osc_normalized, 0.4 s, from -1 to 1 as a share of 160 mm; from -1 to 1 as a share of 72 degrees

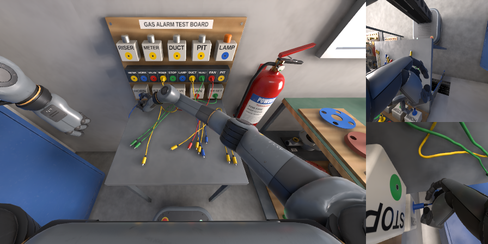R 671 244 835, 57 82 0, -43 30 -85, 8, tips 18 29 107, 25 64 109, 6 44 74, -13 41 66. L 408 372 954, 62 30 -72, 44 63 64, 6, tips 17 -30 107, 25 -63 109, 6 -44 75, -13 -40 67. Base. Head 0 50. Camera 128 0 1281, 65 0 -76, 0 -100 0

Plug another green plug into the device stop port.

[-0.012, -0.012, -0.002, 0.000, 0.000, 0.000, 0.85, -0.001, 0.006, 0.000, 0.000, 0.000, 0.000, 0.000, 0.000, 0.000, 0.000, 0.000, 0.000, 0.000, 0.000, 0.000, 0.000, 0.000, 0.000, 0.86, 0.000, 0.000, 0.000, 0.000, 0.000, 0.000, 0.000, 0.000, 0.000, 0.000, 0.000, 0.000, 0.000, 0.000, 0.000, 0.000, 0.000]
